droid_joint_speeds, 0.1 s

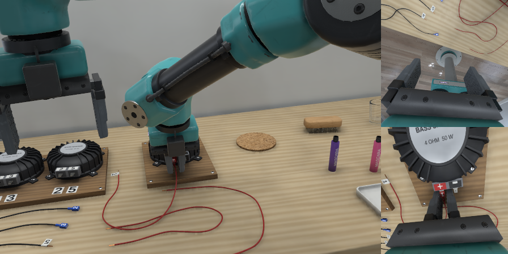R joints -22 63 70 -34 49 51, 789 0 38, 21 -4 -98, -15 -99 1, 13. L joints -17 24 103 -22 62 29, 577 197 238, 0 0 -100, 0 -100 0, 94. Camera 143 160 412, 87 -27 -40, -32 -95 -5

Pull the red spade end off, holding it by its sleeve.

[0.00, 0.01, -0.01, 0.00, 0.00, 0.00, 1.00, 0.00, 0.00, 0.00, 0.00, 0.00, 0.00, 0.00]
